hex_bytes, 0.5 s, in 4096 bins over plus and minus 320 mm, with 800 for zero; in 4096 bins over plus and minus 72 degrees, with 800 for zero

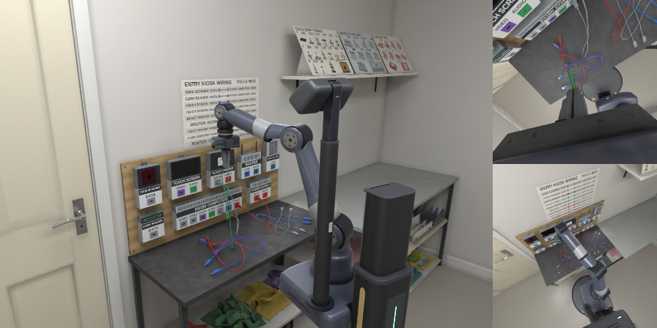R -88 407 1460, 0 100 -2, 90 1 44, 2. Base. Camera 820, 0 27 96, 100 0 0

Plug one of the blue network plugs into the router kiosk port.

85D90C7A47F882E562FFF800800800
